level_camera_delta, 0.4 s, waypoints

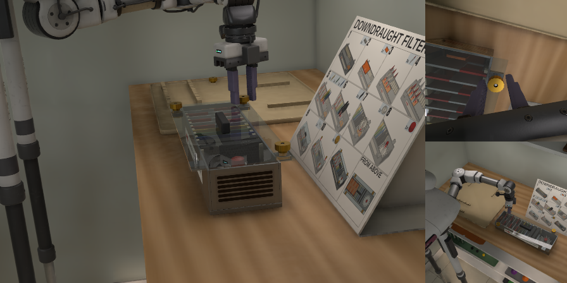R 46 333 1347, 0 100 0, 83 0 56, 34. Base. Camera 1232, -2 30 95, 100 6 0

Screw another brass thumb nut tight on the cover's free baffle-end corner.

R500500500500425500500 B500500500
